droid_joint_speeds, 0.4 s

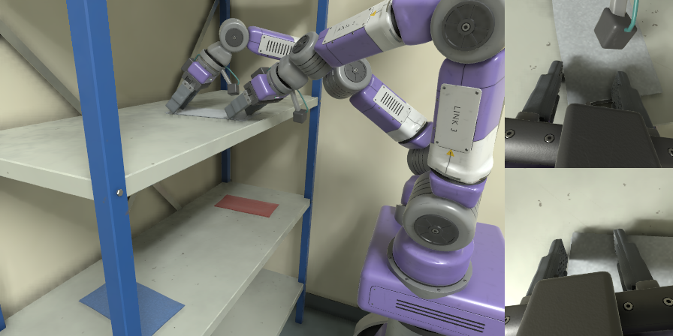R joints -30 54 9 36 -35 62 19, 653 99 1042, 62 21 -76, 29 -96 -3, 54. L joints -7 -4 17 120 -57 24 46, 476 91 1041, 80 -18 -57, -24 -97 -3, 57. Torso joints 36. Camera 96 833 1179, 40 -86 -32, -90 -43 2

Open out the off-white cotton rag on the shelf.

[0.04, -0.06, 0.00, 0.08, 0.01, -0.05, -0.02, 0.69, -0.03, 0.03, 0.05, 0.00, -0.08, 0.05, 0.14, 0.71, 0.000]
